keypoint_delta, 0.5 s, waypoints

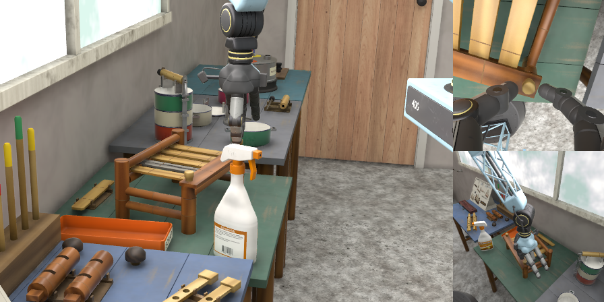R 42 497 1687, 0 100 0, 15 0 99, 27, tips 0 -26 176, 30 125 157, 0 24 178, -30 125 157. Camera 654, 1 31 95, 100 -3 0

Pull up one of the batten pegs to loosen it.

R500517500499500495500500504t500500500i500500499m500500500r500500499
